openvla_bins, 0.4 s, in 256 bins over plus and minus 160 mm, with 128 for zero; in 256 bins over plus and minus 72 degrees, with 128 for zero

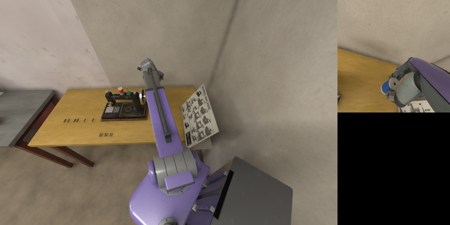R -93 -241 977, 1 66 75, 47 -66 58, 22, tips 14 28 122, 24 65 123, 6 66 123, -8 29 64, -17 31 57. Base. Head -55 52. Camera 1669, 0 -61 -79

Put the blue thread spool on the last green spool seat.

60 128 77 129 106 103 19 128 128 128 128 128 128 128 128 128 128 128 128 128 128 128 128 128 128 128 128
